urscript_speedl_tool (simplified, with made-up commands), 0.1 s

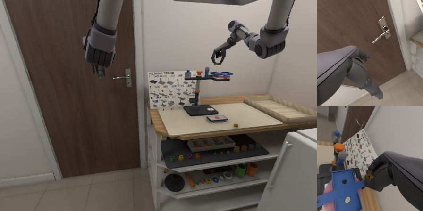R 419 118 1082, -1 100 0, -82 -1 57, 18, tips 15 30 124, 22 63 125, 5 63 125, -12 43 56, -28 40 51. L -368 198 958, 0 100 0, 19 0 -98, 96, tips 15 12 123, 26 -105 124, 5 -106 125, -16 -106 122, -40 -102 103. Base. Camera 471, 0 38 92, 100 -1 0

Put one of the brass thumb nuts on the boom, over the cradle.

right: speedl(in_tool([-0.036, 0.018, 0.045, 0.00, 0.00, 0.00]), a=5)
right: rq_move(248)
right: set_thumb([0.000, 0.000, 0.000])
right: set_index([0.000, 0.000, 0.000])
right: set_middle([0.000, 0.000, 0.000])
right: set_ring([0.000, 0.000, 0.000])
right: set_little([0.000, 0.000, 0.000])
left: speedl(in_tool([0.000, 0.000, 0.000, 0.00, 0.00, 0.00]), a=5)
left: rq_move(0)
left: set_thumb([0.000, 0.000, 0.000])
left: set_index([0.000, 0.000, 0.000])
left: set_middle([0.000, 0.000, 0.000])
left: set_ring([0.000, 0.000, 0.000])
left: set_little([0.000, 0.000, 0.000])
set_base([0.000, 0.000, 0.00])
